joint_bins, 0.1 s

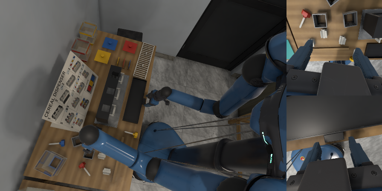R joints 1 -19 94 5 -55 -15, 365 -205 46, 33 7 -94, 21 -98 0, 64. L joints -1 18 93 0 -111 1, 538 204 255, 0 0 -100, 0 -100 0, 94. Torso joints 805. Base. Camera 421 258 1179, -1 -39 -92, -90 -39 18

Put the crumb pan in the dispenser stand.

128 131 122 128 132 127 174 128 128 128 128 128 128 255 128 128 128 128
